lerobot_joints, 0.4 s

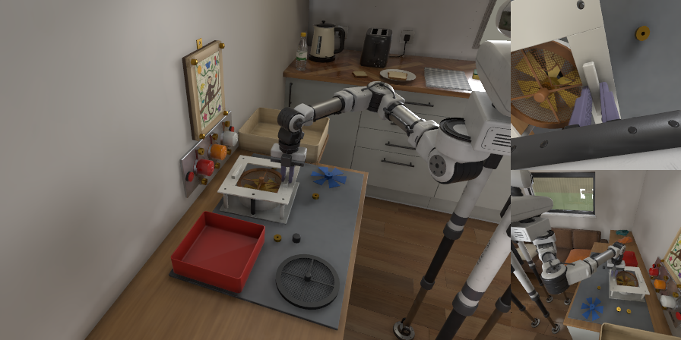R joints 55 99 -88 110 -82 89 -39, 710 -2 115, 0 -1 -100, -100 -6 0, 13. Torso joints 586. Base. Camera 487 916 798, 29 -77 -57, -94 -34 0
{"j1.pos": 55.5, "j2.pos": 98.5, "j3.pos": -88.1, "j4.pos": 109.7, "j5.pos": -81.6, "j6.pos": 89.1, "j7.pos": -39.1, "grip.pos": 12, "t1.pos": 585.8, "forward.pos": 0.0, "left.pos": 0.0, "turn_left.pos": 0.0}

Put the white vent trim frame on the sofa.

{"j1.pos": 50.1, "j2.pos": 100.2, "j3.pos": -85.5, "j4.pos": 112.2, "j5.pos": -79.6, "j6.pos": 90.1, "j7.pos": -42.9, "grip.pos": 0, "t1.pos": 585.9, "forward.pos": -0.1, "left.pos": -0.1, "turn_left.pos": 0.0}
